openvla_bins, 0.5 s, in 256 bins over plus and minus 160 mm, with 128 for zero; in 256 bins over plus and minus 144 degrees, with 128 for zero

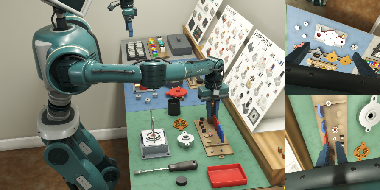R 280 74 1473, 7 88 46, -98 14 -13, 18. L -67 -325 1868, 8 89 45, -15 -43 89, 110. Base. Camera 845, -8 -89 -45

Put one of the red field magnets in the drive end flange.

142 134 135 128 128 128 42 128 128 128 128 128 128 255 128 128 128
